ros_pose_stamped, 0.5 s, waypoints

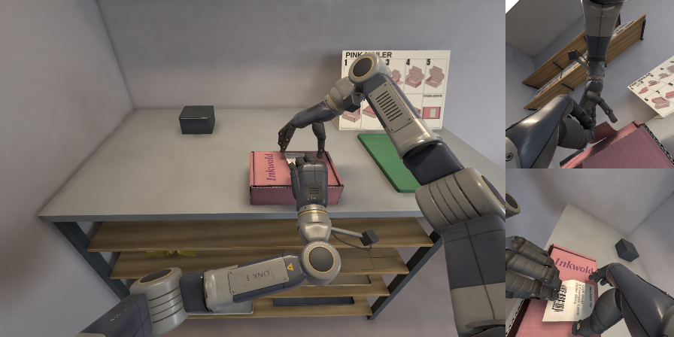R 633 -150 954, -8 4 -100, 35 94 1, 86, tips 15 -3 124, 21 97 127, 4 100 125, -13 100 122, -28 100 104. L 559 -155 954, 94 -6 -35, -35 1 -94, 0, tips 13 -42 124, 17 -51 125, 5 -53 124, -12 -47 120, -27 -50 109. Base. Head -1 38. Camera 120 -4 1304, 78 -2 -62, -3 -100 0
right_pose: {position: {x: 0.6326, y: -0.1503, z: 0.9544}, orientation: {x: -0.179, y: -0.983, z: -0.011, w: 0.041}}
right_gripper: {position: 0.0863}
right_thumb: {thumb_x: 0.0154, thumb_y: -0.0027, thumb_z: 0.1244}
right_index: {index_x: 0.0205, index_y: 0.0972, index_z: 0.1268}
right_middle: {middle_x: 0.0041, middle_y: 0.1001, middle_z: 0.1255}
right_ring: {ring_x: -0.0126, ring_y: 0.1002, ring_z: 0.1217}
right_little: {little_x: -0.0277, little_y: 0.1002, little_z: 0.1044}
left_pose: {position: {x: 0.5588, y: -0.1552, z: 0.9539}, orientation: {x: -0.566, y: 0.594, z: -0.420, w: 0.388}}
left_gripper: {position: 0.0000}
left_thumb: {thumb_x: 0.0132, thumb_y: -0.0419, thumb_z: 0.1236}
left_index: {index_x: 0.0169, index_y: -0.0513, index_z: 0.1249}
left_middle: {middle_x: 0.0053, middle_y: -0.0527, middle_z: 0.1236}
left_ring: {ring_x: -0.0119, ring_y: -0.0474, ring_z: 0.1203}
left_little: {little_x: -0.0272, little_y: -0.0502, little_z: 0.1089}
base: {forward: 0.0000, left: 0.0000, turn_left: 0.000}
head: {pan: -0.026, tilt: 0.671}

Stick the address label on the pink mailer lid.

right_pose: {position: {x: 0.6359, y: -0.1503, z: 0.9488}, orientation: {x: -0.179, y: -0.983, z: -0.011, w: 0.041}}
right_gripper: {position: 0.0456}
right_thumb: {thumb_x: 0.0153, thumb_y: 0.0207, thumb_z: 0.1244}
right_index: {index_x: 0.0205, index_y: 0.0803, index_z: 0.1258}
right_middle: {middle_x: 0.0042, middle_y: 0.0768, middle_z: 0.1255}
right_ring: {ring_x: -0.0126, ring_y: 0.0768, ring_z: 0.1217}
right_little: {little_x: -0.0278, little_y: 0.0825, little_z: 0.1092}
left_pose: {position: {x: 0.5588, y: -0.1551, z: 0.9539}, orientation: {x: -0.566, y: 0.594, z: -0.420, w: 0.388}}
left_thumb: {thumb_x: 0.0174, thumb_y: -0.0638, thumb_z: 0.1136}
left_index: {index_x: 0.0198, index_y: -0.0362, index_z: 0.1180}
left_middle: {middle_x: 0.0052, middle_y: -0.0462, middle_z: 0.1203}
left_ring: {ring_x: -0.0119, ring_y: -0.0473, ring_z: 0.1203}
left_little: {little_x: -0.0271, little_y: -0.0502, little_z: 0.1089}
head: {pan: -0.026, tilt: 0.672}
